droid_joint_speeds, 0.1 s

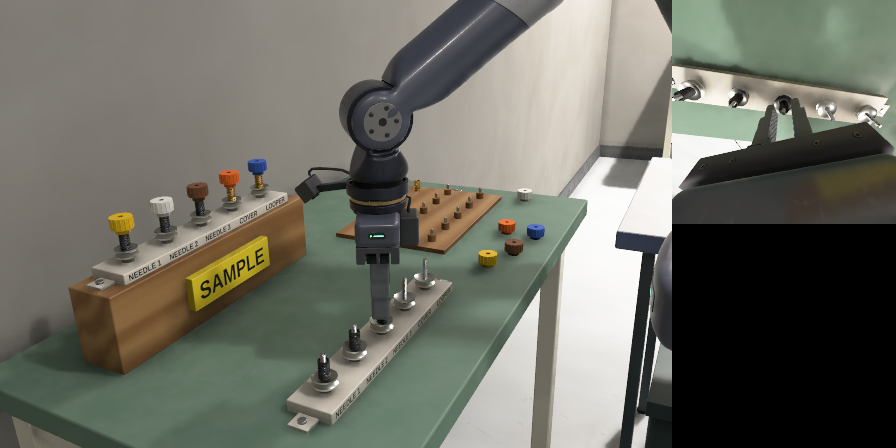R joints -39 47 79 0 53 14, 446 320 54, 0 0 -100, 43 -90 0, 22. Torso joints 529. Base. Camera 123 930 410, 50 -80 -35, -86 -51 -5

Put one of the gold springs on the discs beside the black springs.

[0.10, -0.34, 0.02, 0.00, 0.33, -0.10, 0.80, 0.000, 0.000, 0.000, 0.00]
